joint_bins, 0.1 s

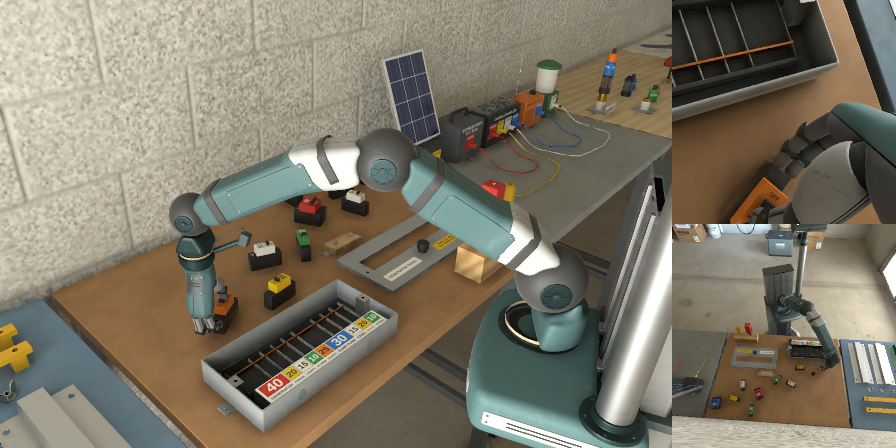R joints -14 51 67 63 -84, 647 113 854, 8 -60 -80, -12 79 -60, 41, tips 15 18 124, 21 74 125, 4 75 125. Torso joints 551. Base. Camera 89 872 1588, 33 -80 -50, -92 -39 2

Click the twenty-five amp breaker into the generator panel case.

130 135 115 135 163 70 128 128 128 128 128 128 128 128 128 128 128 128 128
